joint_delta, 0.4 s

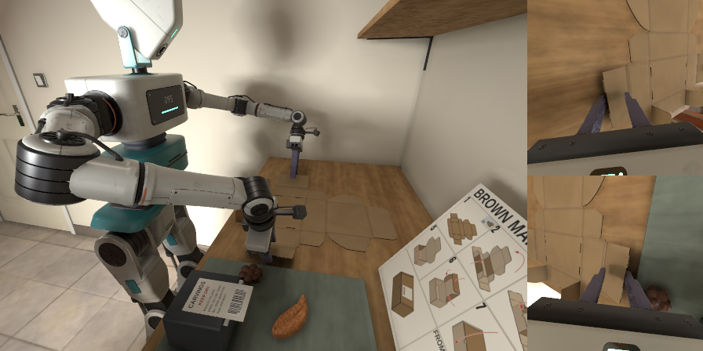R joints 88 53 -109 90 -64 53 27, 494 -205 31, 3 47 -88, -5 -88 -47, 45. L joints 66 52 -73 69 105 -78 -172, 526 287 30, -3 -46 -89, -6 -88 46, 45. Torso joints 392. Base. Camera 581 -743 493, -17 90 -41, 98 18 -1

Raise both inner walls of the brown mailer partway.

R534495509525495522545500 L525501510533501475545500 B500500500
